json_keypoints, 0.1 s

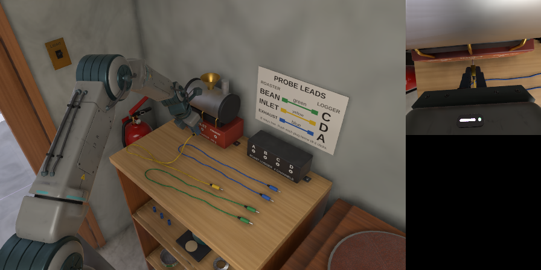R 716 239 902, 41 -4 -91, -8 -100 0, 10. Base. Camera 45 -415 1629, 57 53 -63, 64 -76 -5
{"arm": {"points": [667.2, 244.0, 1011.6, 717.4, 254.6, 902.1, 714.9, 224.3, 902.2]}, "base": [0.0, 0.0, 0.000]}

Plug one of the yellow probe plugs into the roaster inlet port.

{"arm": {"points": [672.7, 243.6, 1011.4, 722.6, 249.0, 901.9, 720.9, 229.0, 902.0]}}
